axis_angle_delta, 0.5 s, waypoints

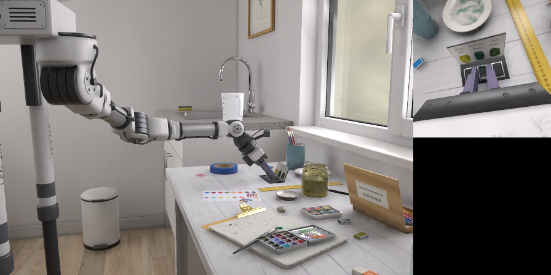R 837 440 25, 63 7 -77, 11 -99 0, 18. Base. Camera 482 -920 367, 9 99 -15, 100 -9 -1

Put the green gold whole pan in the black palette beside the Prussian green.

position: 0.1 0.1 -0.1; rotation: 0.04 0.02 1.00 0.6; gripper: 3.3
base: 0.0 0.0 0.0
